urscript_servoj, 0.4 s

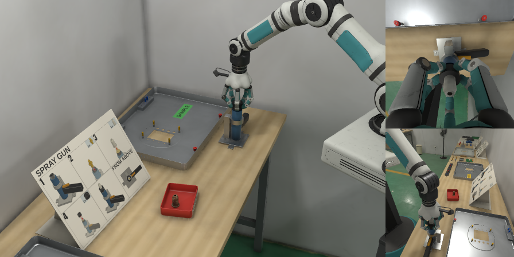R joints 0 52 78 0 50 123, 699 0 173, 0 0 -100, -54 -84 0, 35, tips 0 -26 146, 25 -8 146, 15 21 146, -15 20 146, -24 -8 146. Torso joints 851. Camera -486 1318 1191, 62 -57 -54, -67 -74 -1
servoj([0.0026, 0.9028, 1.3670, 0.0034, 0.8661, 2.1402])
rq_move(198)
set_thumb([0.000, -0.026, 0.146])
set_index([0.025, -0.008, 0.146])
set_middle([0.015, 0.021, 0.146])
set_ring([-0.015, 0.020, 0.146])
set_little([-0.024, -0.008, 0.146])
set_torso([0.851])

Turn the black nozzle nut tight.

servoj([0.0016, 0.9042, 1.3616, -0.0005, 0.8729, 2.8003])
rq_move(194)
set_thumb([0.000, -0.027, 0.146])
set_index([0.026, -0.008, 0.146])
set_middle([0.015, 0.022, 0.146])
set_ring([-0.016, 0.022, 0.145])
set_little([-0.025, -0.008, 0.146])
